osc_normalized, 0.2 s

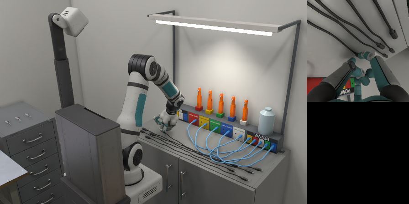R 540 244 29, 8 41 -91, 17 89 42, 39, tips 0 28 100, 13 -4 146, 16 22 108, -16 22 108, -13 -4 147. Base. Camera -586 -856 875, 63 67 -39, 72 -70 -3

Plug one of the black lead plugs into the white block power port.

[0.002, 0.002, -0.075, -0.001, 0.004, -0.007, 0.51, 0.000, 0.000, 0.000, 0.000, 0.000, 0.000, 0.000, 0.000, 0.000, 0.000, 0.000, 0.000, 0.000, 0.000, 0.000, 0.000, 0.000, 0.000]
